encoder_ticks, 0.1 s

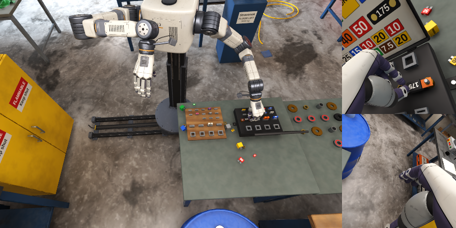R joints 113 18 -84 100 -103 93 -98, 520 16 1380, 0 0 -100, 100 0 0, 96, tips 15 -12 123, 21 106 124, 4 106 125, -13 107 122, -28 104 102. L joints -35 39 33 105 38 -53 17, 344 571 958, 0 0 -100, -89 -46 0, 0, tips 19 -40 124, 18 -57 125, 7 -44 70, -10 -40 62, -21 -40 56. Torso joints 892. Base. Camera 1008 241 2019, -48 -14 -86, -22 98 -4
3334,2250,1087,3191,878,3112,930,96,15,-12,123,21,106,124,4,106,125,-13,107,122,-28,104,102,1655,2493,2421,3248,2478,1441,2246,0,19,-40,124,18,-57,125,7,-44,70,-10,-40,62,-21,-40,56,892,0,0,2048

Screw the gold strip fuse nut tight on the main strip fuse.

3335,2245,1086,3186,878,3113,929,96,15,-12,123,21,106,124,4,106,125,-13,107,122,-28,104,102,1572,2606,2415,3163,2795,1565,1905,0,15,-54,119,19,-39,118,7,-44,67,-10,-40,59,-21,-40,54,891,0,0,2048
